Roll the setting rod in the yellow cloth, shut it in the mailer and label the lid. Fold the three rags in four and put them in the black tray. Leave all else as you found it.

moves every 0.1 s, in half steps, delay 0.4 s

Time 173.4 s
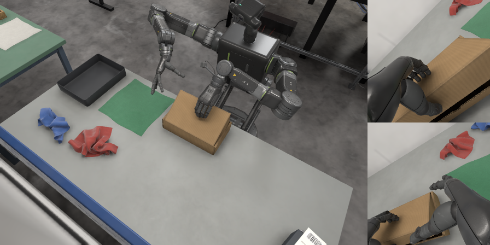C553 R492707462560552439420530448096t520487623i522610622m504654602r483645597l462623585e468690580 L530727437497600496564505577068t515497624i521415625m504413625r488417622l473415609e614694417

R472492523509480526500i500498501
R474490525509480526500
R474490525508480528500i500501500
R472490526508482528500i500502500
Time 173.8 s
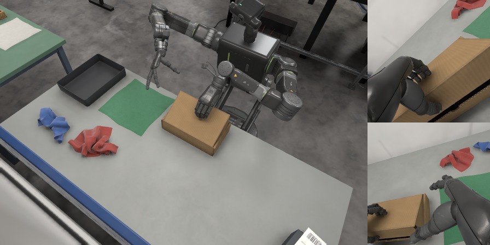C553 R486705467556567451424518438096t520487623i522609622m504654602r483645597l462623585e469691582 L529728437493599492564510577066t515496624i521416625m504415625r488419622l473417609e614694416

R472492526508482528500
R473494528509480526500
R472494529509480526500i500501499
R473492530508480528500
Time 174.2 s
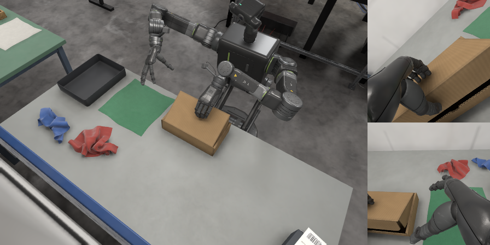C553 R479704472548579462431508428096t520487623i522608623m504654602r483645597l462623585e469691583 L529728437493599492563510577066t515496624i521416625m504415625r488419622l473417609e615694416

R473492530508482528500
R473494530508482528500
R472496529509480526500
R472496532509480526500
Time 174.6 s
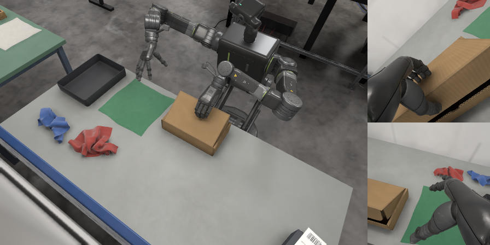C553 R472704478537589473441500419096t520487623i522608623m504654602r483645597l462623585e469691584 L529728437493599492563510577066t515496624i521416625m504415625r488419622l473417609e615694416

R472496532508482525500
R471496534508482528500
R475496532506482526500
R479496525507484520500
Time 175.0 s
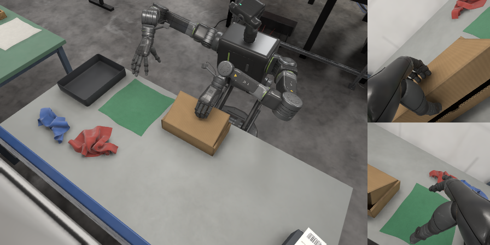C553 R465703485521596482454494412096t520487623i521606624m504654602r483645597l462623585e470692586 L529728437493599492563510577066t515496624i521416625m504415625r488419622l473417609e615694416

R484498518504488515500
R495498509504494507500
hold
hold
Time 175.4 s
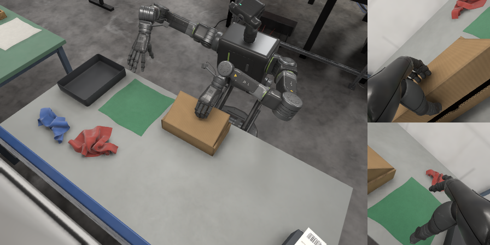C553 R458703492505599489467491406096t520487623i521606624m504654602r483645597l462623585e471694589 L529728437493599492563510577065t515496624i521416625m504415625r488419622l473417609e615694416

hold
hold
hold
hold
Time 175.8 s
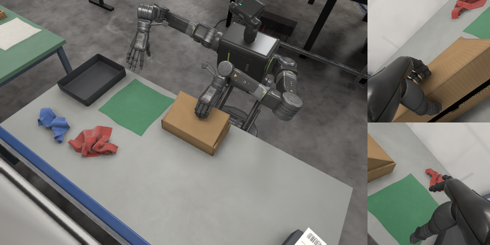C553 R456703495499600492473492404096t520487623i521606624m504654602r483645597l462623585e471694589 L529728437493599492563510577065t515496624i521416625m504415625r488419622l473417609e615694416

R503498497
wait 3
L502502499498500501500
L503506500495500504500
L504510502494500505500
L505512503492500506500
L504514502491498508500
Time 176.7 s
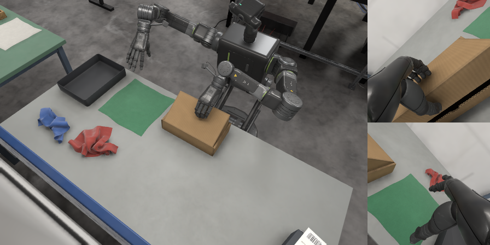C553 R456703494499600492473492404096t520487623i521606624m504654602r483645597l462623585e471694589 L529728437493599492563510577065t515496624i521416625m504415625r488419622l473417609e615694416

L504516502488498507500
L504516502490500506500
L505514503491500508500t501491500i500504500m500503500r500503500l500503500
L505514503491500508500
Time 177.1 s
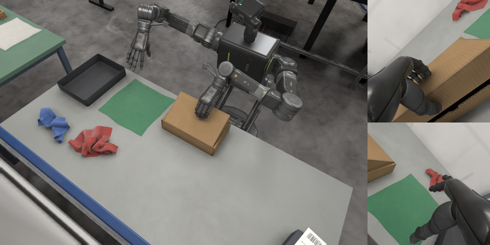C553 R456703494499600492473492404096t520487623i521606624m504654602r483645597l462623585e471694589 L530729437490599488563515576065t515496624i521417625m504415625r488419622l473417609e615695416

L505514503491500508500
L505512503491500505500
L504510502495500504500
hold
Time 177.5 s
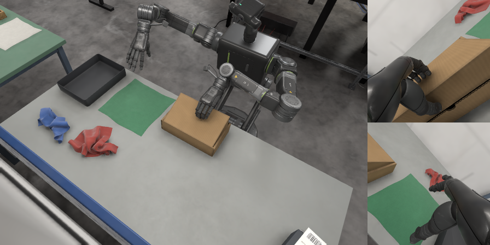C553 R456703494499600492473492404096t520487623i521606624m504654602r483645597l462623585e471694589 L530732438485597481562524575065t515495624i521416625m504415625r488420622l473418609e615697416

hold
L503502500500498500500
hold
hold
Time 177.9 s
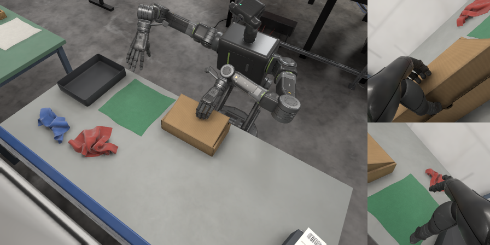C553 R456703494499600492473492404096t520487623i521606624m504654602r483645597l462623585e471694589 L530734438482595475561531573064t515494624i521417625m504415625r488422622l473420609e614698416

L504502502t501494501
L507502505503500500500t500498500i500501500m500501500
L511504509504498499500t500501500i500499500m500499500r500499500l500499500e498494501
L513504512506498498500t500501500i500499500m500499500r500498500l500498500
